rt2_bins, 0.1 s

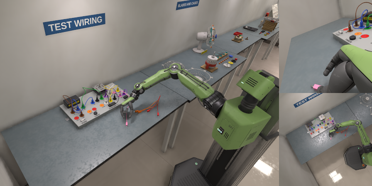R 501 -452 49, 21 73 -65, 96 -29 -1, 15, tips 15 26 124, 15 68 125, 6 43 74, -10 40 66. Base. Camera 889 380 957, -39 -69 -61, -90 43 9

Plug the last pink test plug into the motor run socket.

0 130 132 122 123 130 124 215 128 128 128 128 128 128 128 128 128 128 128 128 128 128 128
